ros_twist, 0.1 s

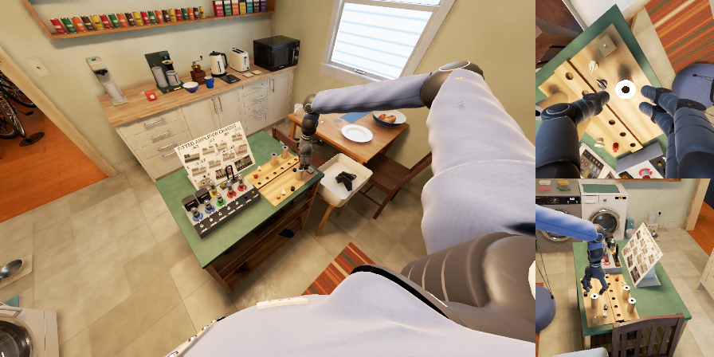R 817 -434 989, 0 0 -100, -97 24 0, 50, tips 0 -37 176, 15 36 178, -15 36 178. Base. Head -17 49. Camera 148 -16 1725, 62 -20 -76, -29 -96 1

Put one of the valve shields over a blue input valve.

twist: {linear: {x: 0.000, y: 0.002, z: -0.041}, angular: {x: 0.00, y: 0.00, z: 0.00}}
gripper: {position: 0.050}
thumb: {thumb_x: 0.000, thumb_y: 0.000, thumb_z: 0.000}
index: {index_x: 0.000, index_y: 0.000, index_z: 0.000}
middle: {middle_x: 0.000, middle_y: 0.000, middle_z: 0.000}
cmd_vel: {linear: {x: 0.000, y: 0.000}, angular: {z: 0.00}}
head: {pan: 0.00, tilt: 0.00}
